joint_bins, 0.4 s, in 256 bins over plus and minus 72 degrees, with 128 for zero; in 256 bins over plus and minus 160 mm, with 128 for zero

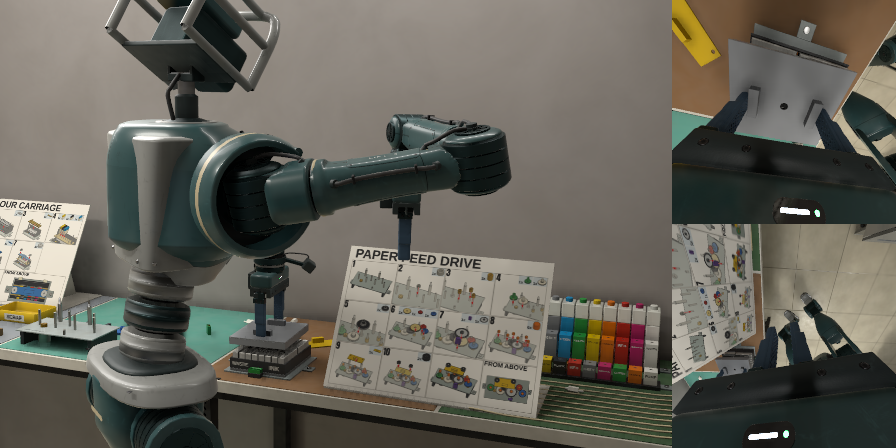R joints 104 41 -90 117 104 -93 -69, 377 -129 1115, -2 0 -100, -56 -83 1, 19. L joints 71 70 -101 128 66 -72 14, 316 273 889, 1 1 -100, -75 -67 -1, 91. Torso joints 468. Base. Camera -477 -1322 1408, 51 85 -17, 86 -51 1

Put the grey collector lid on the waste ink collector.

128 128 128 128 128 128 128 44 126 125 127 126 126 129 127 188 128 128 128 128
